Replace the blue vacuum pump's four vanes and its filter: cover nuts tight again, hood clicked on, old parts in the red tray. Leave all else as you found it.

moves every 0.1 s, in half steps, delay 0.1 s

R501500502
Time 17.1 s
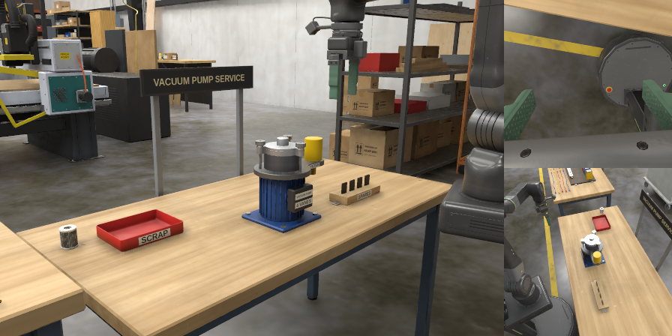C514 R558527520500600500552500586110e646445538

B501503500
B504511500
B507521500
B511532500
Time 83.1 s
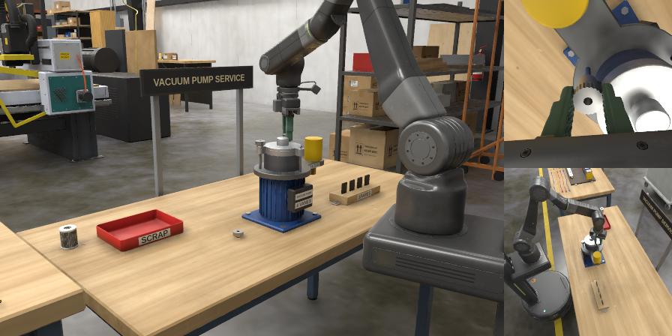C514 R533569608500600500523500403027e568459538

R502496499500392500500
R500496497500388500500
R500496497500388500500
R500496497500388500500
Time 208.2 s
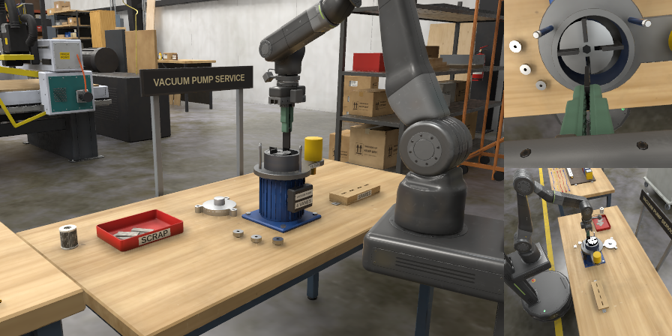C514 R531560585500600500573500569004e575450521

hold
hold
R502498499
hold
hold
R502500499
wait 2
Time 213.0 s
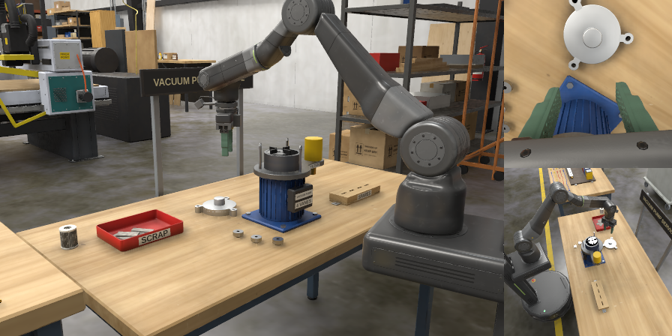C514 R485583606500600500510500599056e538481544

R479598508501468502500
R486596505500472500500
R492586503500476500500
R497560502501484502500
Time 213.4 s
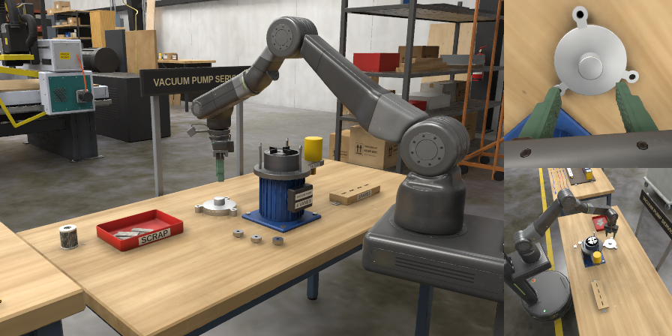C514 R480604609500600500485500599056e530495549

R502534499501492502500
R503520498500496500500
R500516497500496500500
R499508498
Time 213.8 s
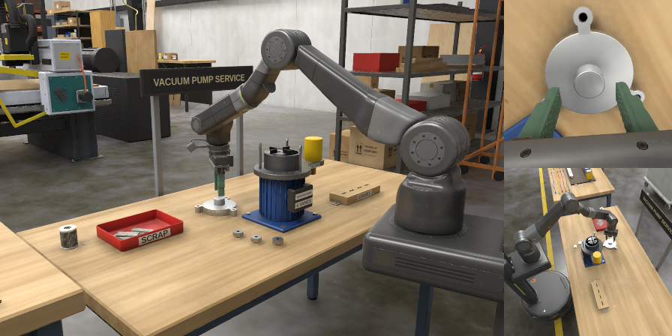C514 R479614609500600500477500597056e528501551

hold
R502498499
hold
R502500499
R503512500
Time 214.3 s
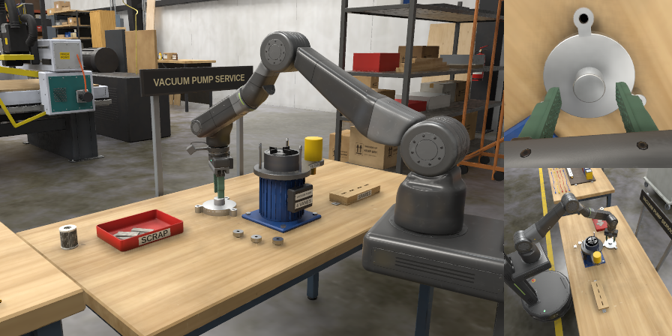C514 R479616609500600500476500597056e527502552

R501528502501502502500
R501534502
R502530499
R502518499
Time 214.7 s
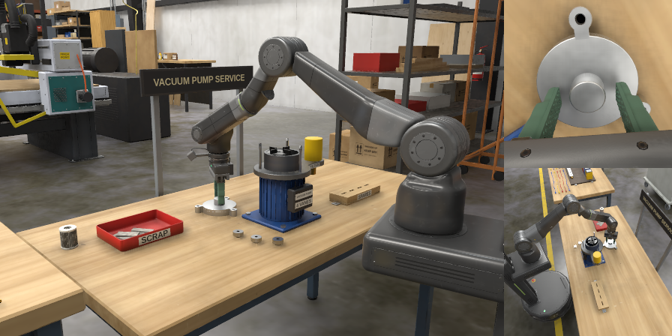C514 R479622609500600500477500597056e526505553

hold
hold
R502498499500500500468
hold
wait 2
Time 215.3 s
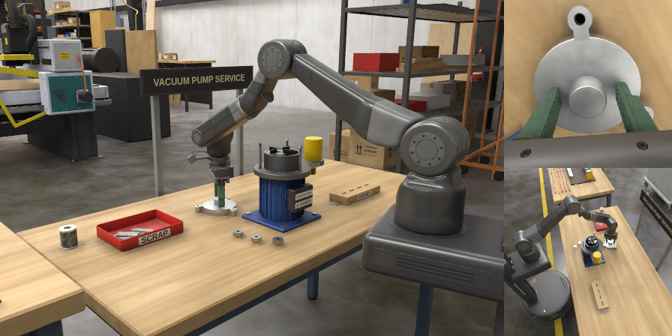C514 R479623609500600500477500597056e526506553

hold
hold
hold
hold
R502470499
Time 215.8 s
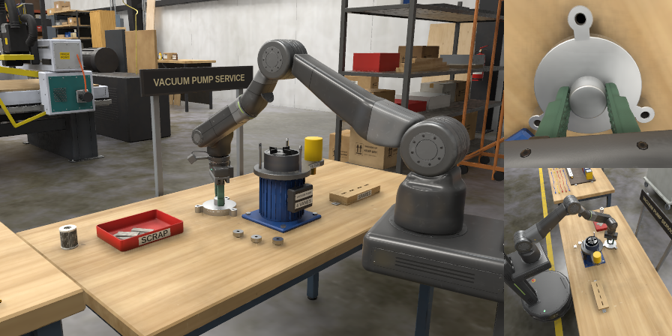C514 R479623609500600500477500597035e526507553

R502440499
R502410499
R503394498
R505384496
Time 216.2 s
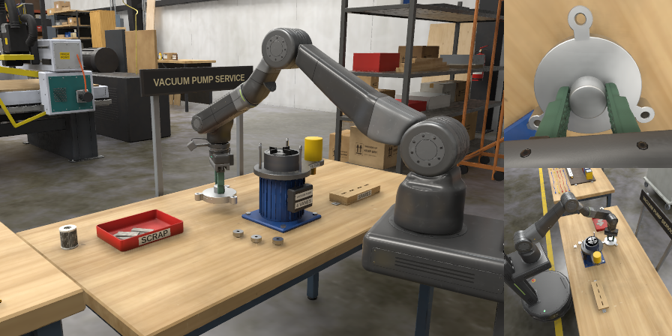C514 R479610609500600500477500597035e528500551

R509386496
R514388495
R518388491
R526390488
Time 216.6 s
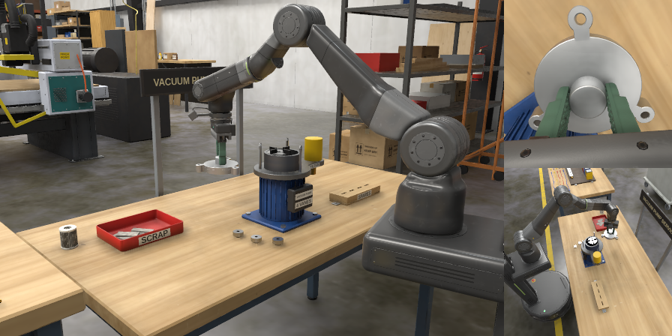C514 R481586609499600500477500597035e535486546

R537396485
R549402482
R559410476
R575426470
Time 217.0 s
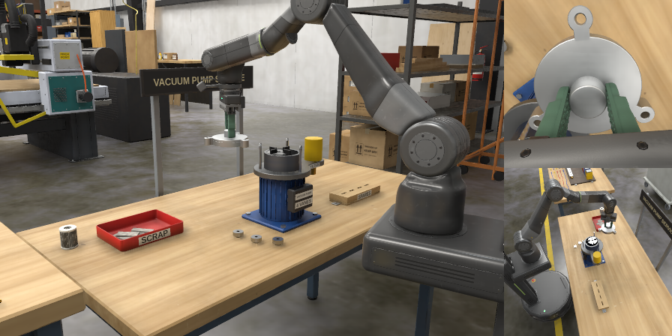C514 R490564605499600500477500597035e545473540

R587444466500498500500
R595462464
R601476462
R601488462
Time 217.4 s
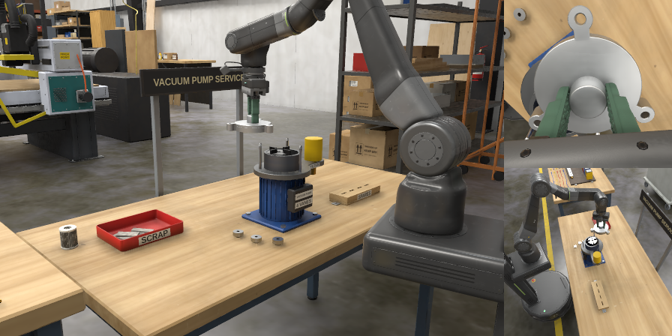C514 R509554598499600500476499597035e560460531

R597496463
R575512470
R547528480
R521534492
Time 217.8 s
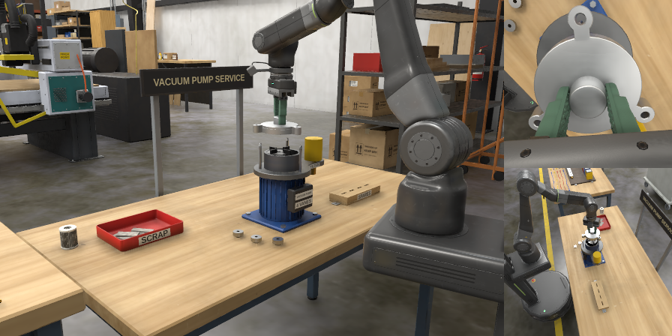C514 R527555591499600500476500597035e572452524

R508528497
R502516499
hold
hold
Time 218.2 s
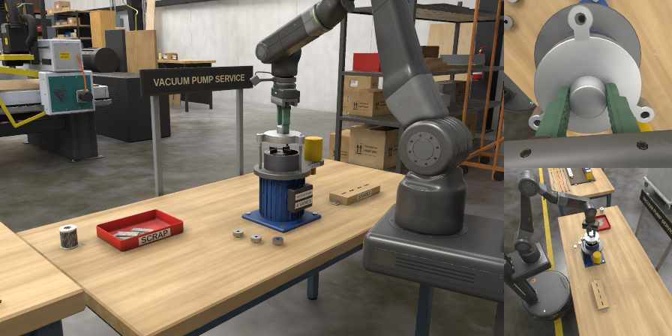C514 R529561591499600500476500597035e572452525

hold
R500498497
R502504496
R502508496
R503508498
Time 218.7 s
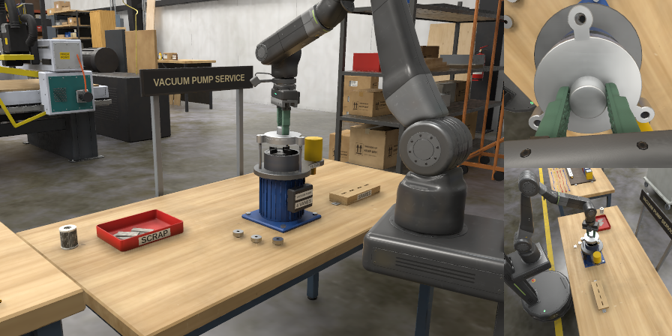C514 R529562591500600500476500597035e571452525

R502506499
R502508499499500498500
R500504497
R500500497
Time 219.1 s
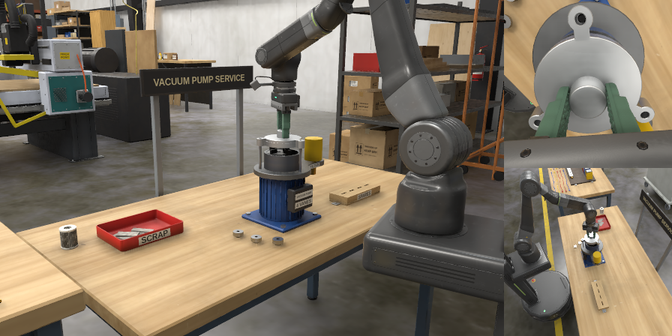C514 R529564591500600499476501597035e570453526

hold
hold
R502508499
R502522499
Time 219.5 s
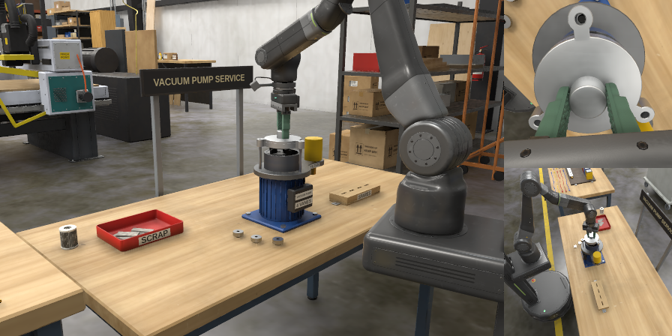C514 R529565591500600500476500597035e570453527

R500526497
R502522496500500500519
R503512498
hold
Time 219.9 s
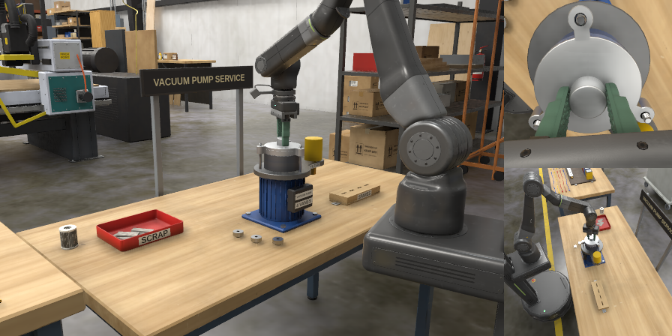C514 R529570591500600500476500597035e568455529

hold
hold
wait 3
R502478499
R501458494500502500492
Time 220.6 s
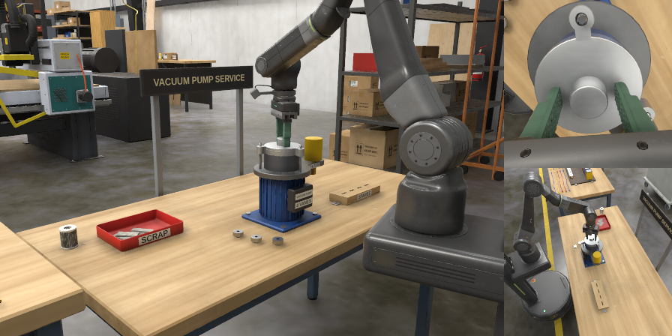C514 R529570591500600500476500597053e568455529

R497452472501504502500
R494462445500506500500
R491478417500508500500
R489500401500512500500
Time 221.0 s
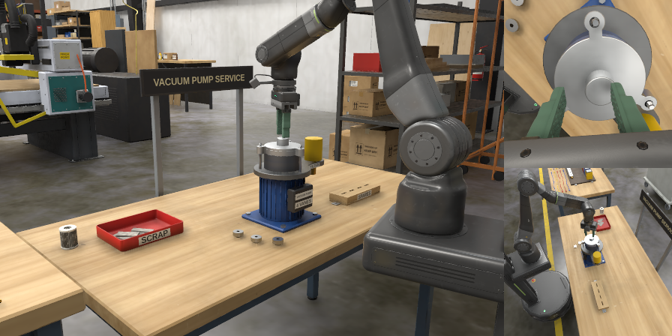C514 R528562585500600500479500598045e572451522

R488520397500514500500
R488538402500514500500
R489556411500516500500
R491568420500516500500
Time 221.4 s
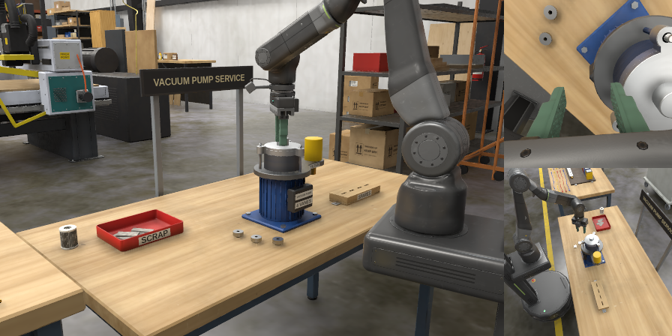C514 R525566564500600500488500599045e575448512

R492580432498516501500
R494588442498516501500
R496594454500516500500
R497598462500516500500
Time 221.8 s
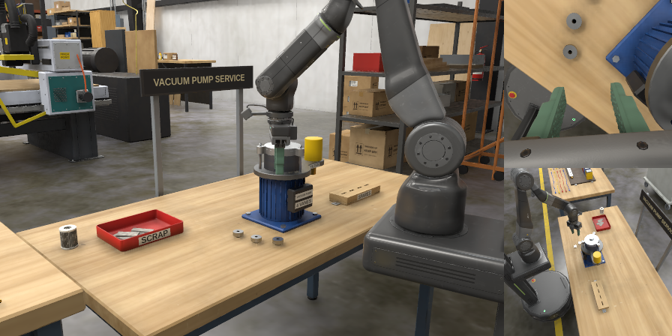C514 R523583549500600500501500600045e566451511

R497600472498514501500
R499602478498514501500
R499598486500512500500
R500590490500510500500
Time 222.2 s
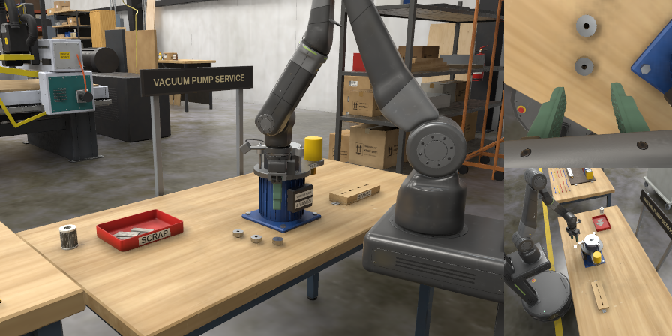C514 R522605542500600500512500599045e547461515

R501564494
R502536496501504502500
R503520498
R502516499
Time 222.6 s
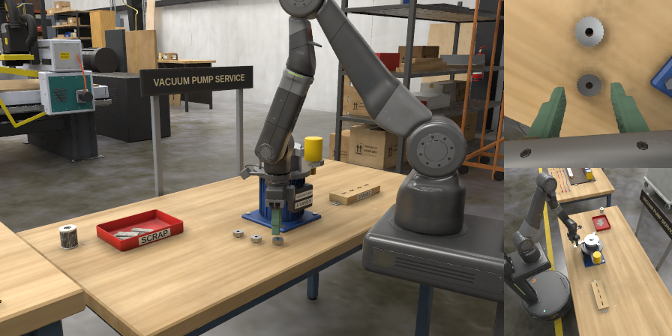C514 R522619541500600500517500598045e534472519

hold
R501502502
hold
hold
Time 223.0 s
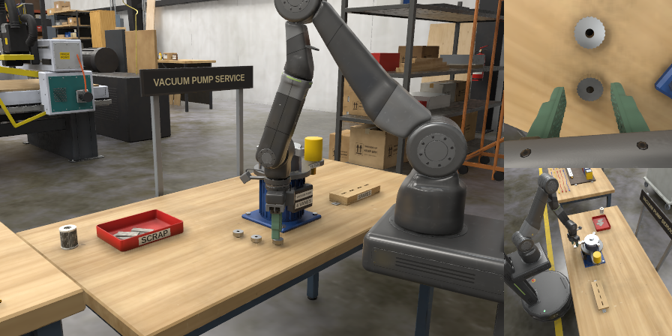C514 R522622541500600501518499598045e532474519

R504512499498502501500
R506524501
R506530501
R503526500
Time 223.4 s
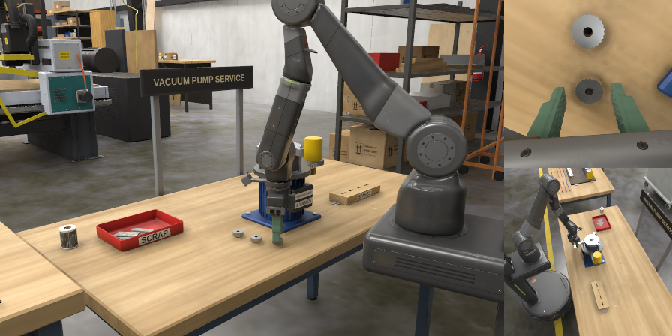C514 R523625541500600500519500598045e531476521

R502516499
hold
R502498499500500500500
R501498502500500500473
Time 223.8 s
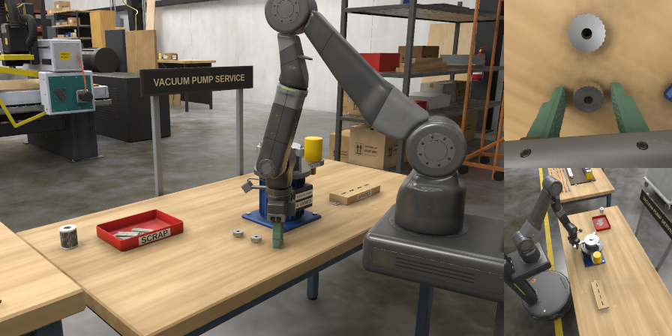C514 R523629541500600500519500598045e528479522

hold
hold
R502498499
hold
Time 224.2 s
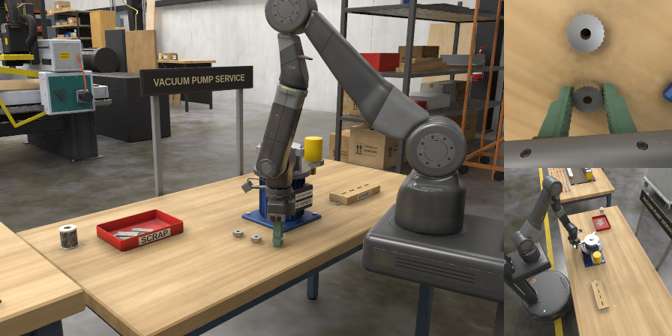C514 R523629541500600500519500598028e528479522

hold
hold
hold
R502476499500492500500
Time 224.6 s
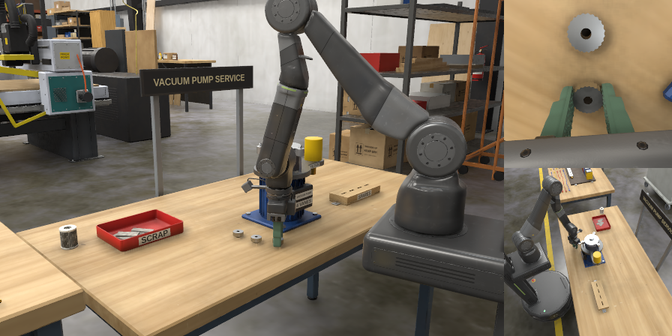C514 R523628541500600500519500598028e528479522

R502448499500482500500
R504422502500464500500
R505404506500446500500
R507394510500430500500
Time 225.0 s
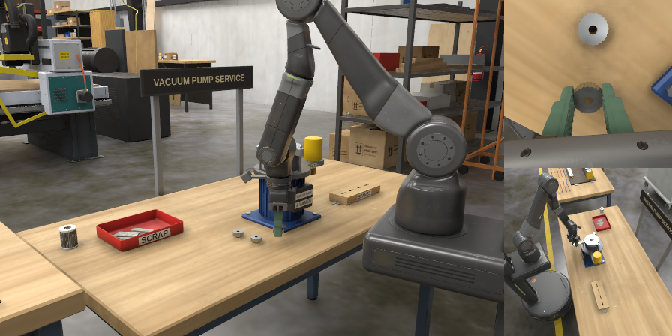C514 R523619541500600500504500600027e535471519

R508394511500422500500
R510396517500418500500
R512400523500414500500
R514404529502412499500
